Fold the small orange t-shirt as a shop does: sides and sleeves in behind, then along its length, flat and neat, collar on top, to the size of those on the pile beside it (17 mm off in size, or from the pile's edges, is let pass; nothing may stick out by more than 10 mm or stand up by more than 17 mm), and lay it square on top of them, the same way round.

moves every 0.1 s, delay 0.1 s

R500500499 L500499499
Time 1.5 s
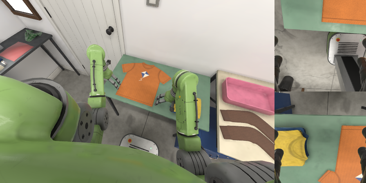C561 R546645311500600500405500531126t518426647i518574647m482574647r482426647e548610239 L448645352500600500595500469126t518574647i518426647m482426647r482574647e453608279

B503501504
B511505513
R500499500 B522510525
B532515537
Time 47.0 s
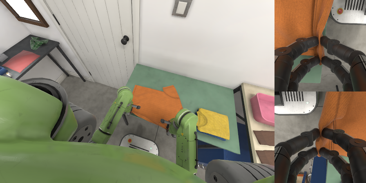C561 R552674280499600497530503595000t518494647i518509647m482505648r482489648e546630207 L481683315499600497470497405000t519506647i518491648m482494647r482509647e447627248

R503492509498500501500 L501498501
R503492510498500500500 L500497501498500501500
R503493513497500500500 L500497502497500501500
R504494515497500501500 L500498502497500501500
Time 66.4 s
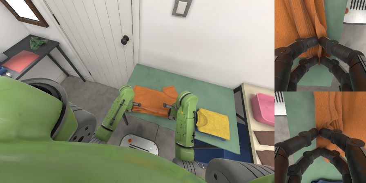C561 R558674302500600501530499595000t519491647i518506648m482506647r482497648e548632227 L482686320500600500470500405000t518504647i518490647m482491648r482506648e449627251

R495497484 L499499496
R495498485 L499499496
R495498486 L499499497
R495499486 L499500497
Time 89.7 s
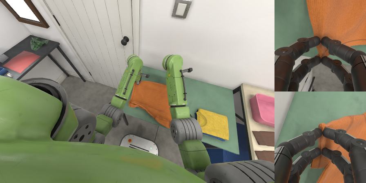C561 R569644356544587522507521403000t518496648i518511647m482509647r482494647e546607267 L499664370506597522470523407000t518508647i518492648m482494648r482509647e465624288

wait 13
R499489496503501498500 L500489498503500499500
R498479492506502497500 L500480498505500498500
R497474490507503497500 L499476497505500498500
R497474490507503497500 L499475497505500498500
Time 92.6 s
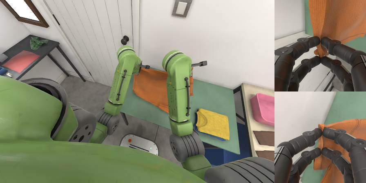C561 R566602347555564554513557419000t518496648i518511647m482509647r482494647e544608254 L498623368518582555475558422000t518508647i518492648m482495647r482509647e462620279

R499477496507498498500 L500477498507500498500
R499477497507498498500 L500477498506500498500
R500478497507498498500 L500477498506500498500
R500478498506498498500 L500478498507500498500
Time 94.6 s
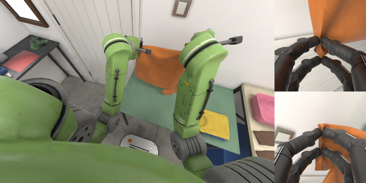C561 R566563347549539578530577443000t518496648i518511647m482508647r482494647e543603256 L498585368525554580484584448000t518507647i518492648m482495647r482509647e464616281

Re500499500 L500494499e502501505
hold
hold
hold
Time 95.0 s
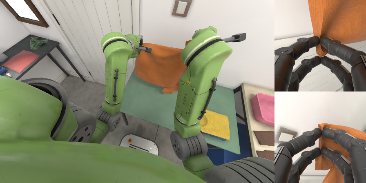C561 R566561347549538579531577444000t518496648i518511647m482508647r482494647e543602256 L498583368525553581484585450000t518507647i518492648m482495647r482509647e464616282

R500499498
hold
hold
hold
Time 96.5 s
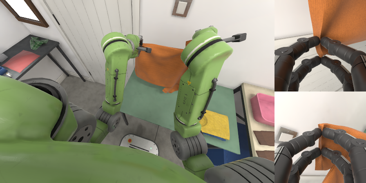C561 R566561347549538579531577444000t518496648i518511647m482508647r482494647e543602256 L498583368525553581484585450000t518507647i518492648m482496647r482508647e464616282

Lm500535473r500465475
hold
Lm500536473
hold
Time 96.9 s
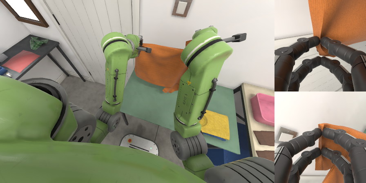C561 R566561347549538579531577444000t518496648i518511647m482508647r482494647e543602256 L498583368525553581484585450000t518507647i518492648m482497646r482506646e464616282

hold
hold
hold
hold
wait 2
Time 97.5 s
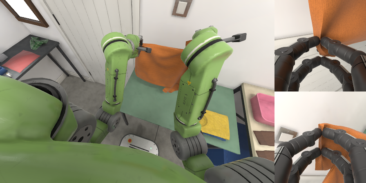C561 R566561347549538579531577444000t518496648i518511647m482508647r482494647e543602256 L498583368525553581484585450000t518507647i518492648m482497646r482506646e464616282

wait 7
B499500500
B493500500
B480500500
B466500500
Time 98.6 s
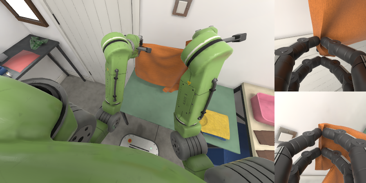C561 R565562346549538578530577444000t518496648i518511647m482508647r482494647e542602253 L498584367525553581484585449000t518507647i518492648m482497646r482506646e463616279

B454500500
B446500500
B441500500
B439500500
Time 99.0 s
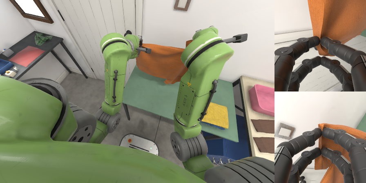C561 R565561346549537579531577444000t518496648i518511647m482508647r482494647e543602256 L498582367525552581484585450000t518507647i518492648m482497646r482506646e464616282

B442500500
B449500500
B458500500
B470500500
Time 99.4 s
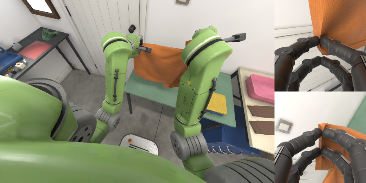C561 R566561347549537579531577444000t518496648i518511647m482508647r482494647e544602258 L498583369525552581484585450000t518507647i518492648m482497646r482506646e465616284

L501501503 B484500500
hold
hold
hold
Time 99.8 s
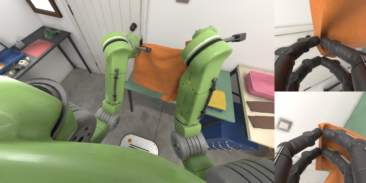C561 R566561347549538579531577444000t518496648i518511647m482508647r482494647e544602257 L498583369525553581484585450000t518507647i518492648m482497646r482506646e465616283

hold
hold
hold
R499499497
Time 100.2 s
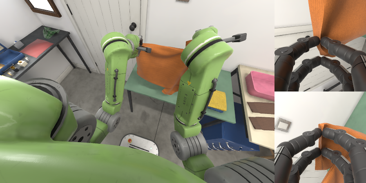C561 R566561346549538579531577444000t518496648i518511647m482508647r482494647e543602256 L498583368525553581484585450000t518507647i518492648m482497646r482506646e464616282

hold
hold
R501502502 L501503503
R501504503e500503504 L501504503499500500500
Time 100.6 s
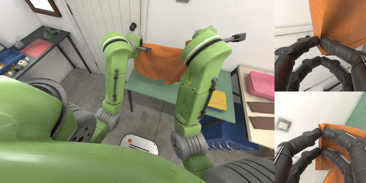C561 R566562347549538579531577444000t518496648i518511647m482508647r482494647e543603256 L498583369525553581484585450000t518507647i518492648m482497646r482506646e464616282

R502505503499501500500e500505507 L501505503
R502506504 L502506504
R502508506 L503508506499500500500
R502510508499500500500 L503509507
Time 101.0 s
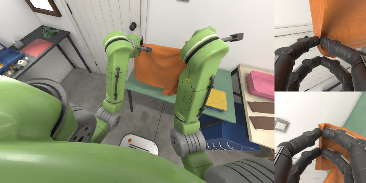C561 R567564350549539578530576443000t518496648i518511647m482508647r482494647e543603258 L499586371525554580484584448000t518507647i518492648m482497646r482506646e465616283

R502511509499501501500 L503510507499500501500
R503511510 L503511508498500501500
R504511511499501500500 L504511510
R504513512 L504512512499500500500
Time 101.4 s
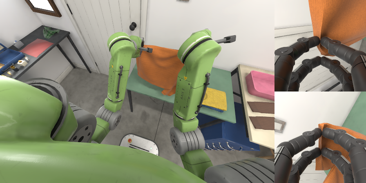C561 R568569355550541576529575441000t518496648i518511647m482508647r482494647e544605260 L501591376525556579483583446000t518507647i518492648m482497646r482506646e465617285

R504514514498500501500 L504514513498500501500
R505516515498501501500 L504515514498500501500
R506516517498501501500 L505516516498500501500
R506517518497500501500 L506516517498500500500
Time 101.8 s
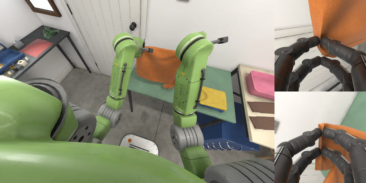C561 R571577362551544574527574438000t518496648i518511647m482508647r482494647e545606264 L503598382524559577482581444000t518507647i518492648m482497646r482506646e466618287

R506518520497500501500 L506518518497500500500
R507519521497501501500 L506519520497501501500
R507518522497500500500 L507519521497501501500
R507519522497500501500r500540471 L507519521498500501500
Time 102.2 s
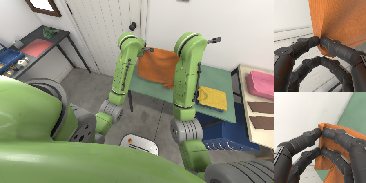C561 R574585372551548571526571434000t518496648i518511647m482508647r482495647e546606269 L506606391524563574481577440000t518507647i518492648m482497646r482506646e468617292

R507520522497501501500 L507519521498500501500
R507519523498500501500 L507519521498500501500
R507519523498500501500 L506519521498500501500
R507519522497500501500 L506519520498500500500
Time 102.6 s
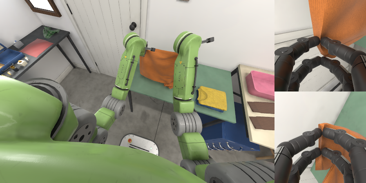C561 R577594382550553569524568431000t518496648i518511647m482508647r482495647e547605276 L509615401522567571479575437000t518507647i518492648m482497646r482506646e470617298

R507519521497499501500 L506519520498500500500
R507519521498499501500 L507518520498500501500
R507518521498499501500 L507517519498500501500
R507518520498499501500 L507517518498500500500
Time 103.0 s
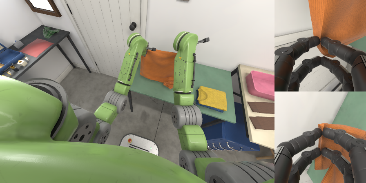C561 R580603392549557566523565428000t518496648i518511647m482508647r482495647e548604282 L512624410521570568479572434000t518507647i518492648m482497646r482506646e472615304

R506517519498499501500 L506517517499500500500
R506516518498500501500 L505516517499500500500
R506515517498500501500 L505515516499500500500
R505514517498499500500 L505514515499500501500
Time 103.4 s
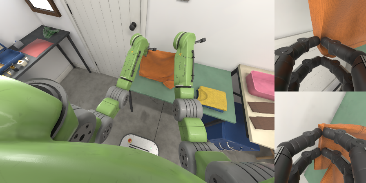C561 R583611401548560564522562425000t518496648i518511647m482508647r482495647e550601288 L514632418521572567479570432000t518507647i518492648m482497646r482506646e473613309

R505513516498499500500 L505513514499500501500
R505512514498499501500 L505511513499500500500
R504511512 L504510512499500500500
R504510511499500500500 L503509510499500500500
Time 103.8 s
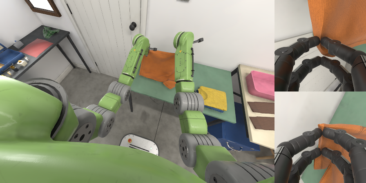C561 R585617408547562562522560423000t518496648i518511647m482508647r482495647e551599294 L516638425520573565478568430000t518507647i518492648m482497646r482506646e475610314

R503508509499500500500 L502508508
R502506507499499501500 L502507506499500500500
R502503504 L501503503
hold
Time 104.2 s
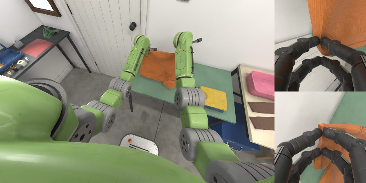C561 R586620411546564561522559422000t518496648i518511647m482508647r482495647e552596297 L517641428520574564478567429000t518507647i518492648m482497646r482506646e476609317

hold
hold
R499499498 L500499499
hold
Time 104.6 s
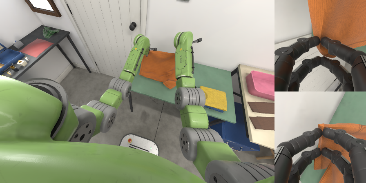C561 R586620412546564562522559422000t518496648i518511647m482508647r482495647e552596297 L517641428520574564478567429000t518507647i518492648m482497646r482506646e476609317

hold
hold
hold
hold
hold
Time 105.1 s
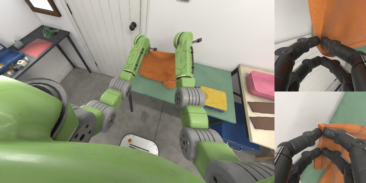C561 R586620411546564562522559422000t518496648i518511647m482508647r482495647e552596297 L517641428520574564478567429000t518507647i518492648m482497646r482506646e476609317

hold
hold
hold
hold
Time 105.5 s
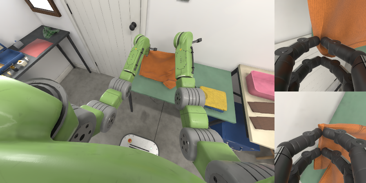C561 R586620411546564562522559422000t518496648i518511647m482508647r482495647e552596297 L517641428520574564478567429000t518507647i518492648m482497646r482506646e476609317

hold
hold
hold
hold
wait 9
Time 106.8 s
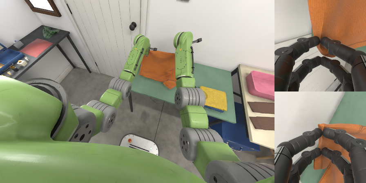C561 R586620411546564562522559422000t518496648i518511647m482508647r482495647e552596297 L517641428520574564478567429000t518507647i518492648m482497646r482506646e476609317

hold
hold
hold
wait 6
R500498498e500494501 L500498498e500493499
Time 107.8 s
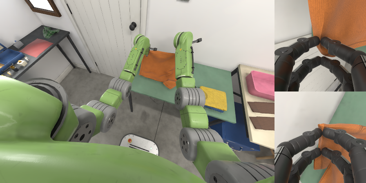C561 R586620411546564562522559422000t518496648i518511647m482508647r482495647e552596297 L517641428520574564478567429000t518507647i518492648m482497646r482506646e476609317

R499495494 L499494495501500500500e500495498
R497490490501501499500 L498490491
R496489486502501499500 L497489488501500500500
R495484486 L497485488
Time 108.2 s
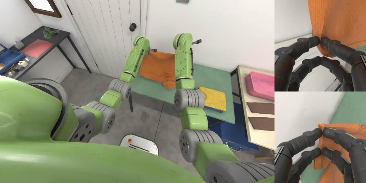C561 R585620409547563562522560423000t518496648i518511647m482508647r482495647e551599294 L517640426521573565478568430000t518507647i518492648m482497646r482506646e475611314

R495484484502500499500 L496484486502500500500
R495482483502500499500 L495482485
R495481481502501499500 L495481483502500499500
R494479480503501499500 L495480482502500499500
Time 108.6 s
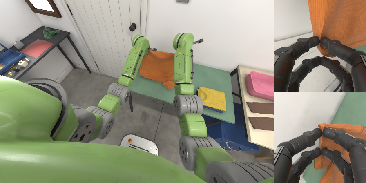C561 R583613402548560564523562425000t518496648i518511647m482508647r482495647e550602288 L515633420521572567478570432000t518507647i518492648m482497646r482506646e474613309

R493479479503500499500 L495479481502500500500
R493477477503501499500 L495477480502501500500
R493476476503501499500 L494476479502501499500
R492476476503501499500 L493476479502500499500
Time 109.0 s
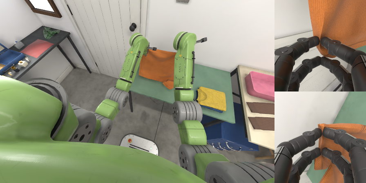C561 R580603393549556567523565428000t518496648i518511647m482508647r482495647e548604282 L513624412522569569478572434000t518507647i518492648m482497646r482506646e472614304

R492475476503501499500 L493475478502500500500
R492474475503501498500 L494475477503500500500
R493474474503500498500 L494474476503500499500
R492474474503500499500 L493474476503500499500
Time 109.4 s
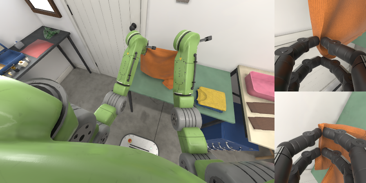C561 R577592383551551569524568431000t518496648i518511647m482508647r482495647e547605276 L510613403523566572479575438000t518507647i518492648m482497646r482506646e470615298

R492473474503500499500 L493473476503500499500
R493473475503499499500 L493474476503500499500
R493474476504499499500 L493475476503500499500
R492476476504500499500 L493476477503500499500
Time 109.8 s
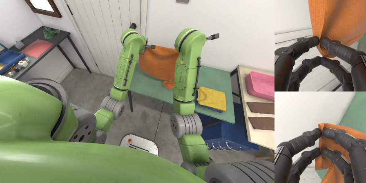C561 R574581373550547572526572435000t518496648i518511647m482508647r482495647e545604270 L506602393524562575481579441000t518507647i518492648m482497646r482506646e468615293

R493478476503500499500 L494478478503500499500
R493480478503499499500 L494480479502500499500
R493482479502499499500 L494482480502500499500
R495485480502500499500 L494484481503500499500
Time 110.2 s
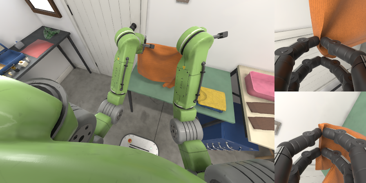C561 R570572363550542575528575440000t518496648i518511647m482508647r482495647e544604266 L503593384525558578482582445000t518507647i518492648m482497646r482506646e466614288

R495487482502500499500e498502496 L495487482e498501494
R495488483502499499500 L496489483501500500500e500501496
R495490485 L496490485502500500500
R496491486501499500500 L496491487
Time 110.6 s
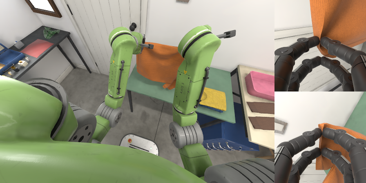C561 R568565356550539577530576442000t518496648i518511647m482508647r482495647e543604263 L501586377526555579483583448000t518507647i518492648m482497646r482506646e466614286

R496492487 L496492488501500500500
R497494488501500500500 L497493489501500499500
R497495490501500500500 L497495490501500499500
R498496492 L498496492
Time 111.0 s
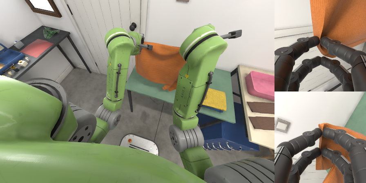C561 R567562351549538578530577443000t518496648i518511647m482508647r482495647e543603261 L500583372526553580483585449000t518507646i518492648m482497646r482506646e465614283

R499497495 L499497495
Re499506507
Re499506507
R500500499
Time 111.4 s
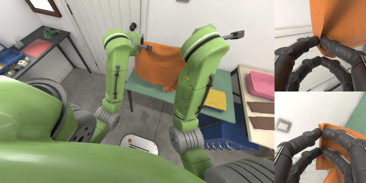C561 R566562350549538578530577444000t518496648i518511647m482508647r482495647e542604262 L499583371526553581483585449000t518507646i518492648m482497646r482506646e464614283

hold
hold
R500499498501499500500 B496500500
Li500543469 B484500500
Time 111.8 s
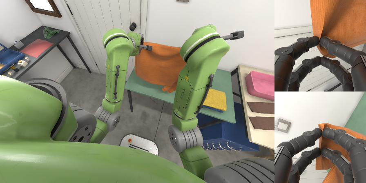C561 R566562349549538578530577444000t518496648i518511647m482508647r482495647e542604261 L499583371526553581483585449000t518507646i518492648m482497646r482506646e464614282

L499499497501500500500 B468500500
R497496492 B456500500
B451500500
B453500499
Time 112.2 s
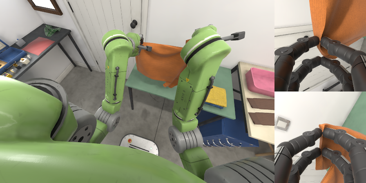C561 R565562348549538579531577444000t518496648i518511647m482508647r482495647e541604256 L499583369526553581483585450000t518507646i518492648m482497646r482506646e462614277

B463500499
B480500500
hold
hold
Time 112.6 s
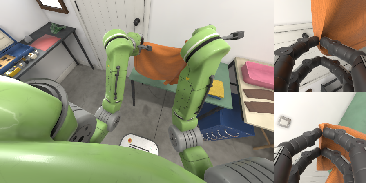C560 R566560351549537579531578445000t518496647i518511647m482508647r482495647e544605266 L500582372526552581484585451000t518507646i518491648m482497646r482506646e466614287

hold
hold
L498495491
hold
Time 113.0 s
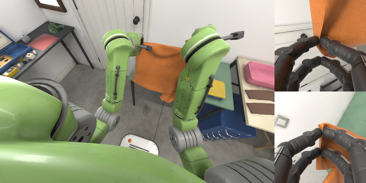C561 R566562349549538579531577444000t518496647i518511647m482508647r482495647e542604260 L499583370526553581483585450000t518507646i518491648m482497646r482506646e464614280

hold
hold
hold
hold
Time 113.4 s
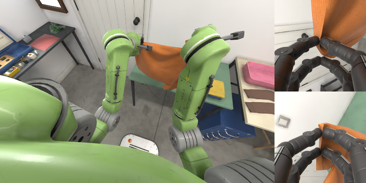C561 R566561350549537579531577444000t518496647i518511647m482508647r482495647e543605262 L499583371526553581483585450000t518507646i518491648m482497646r482506646e465614283

hold
hold
hold
hold
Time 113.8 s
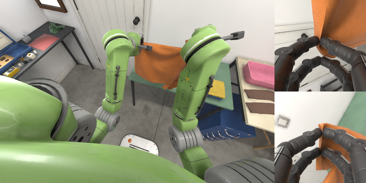C561 R566562349549537579531577444000t518496647i518511647m482508647r482495647e543604262 L499583371526553581483585450000t518507646i518491648m482497646r482506646e464614282

hold
hold
hold
hold
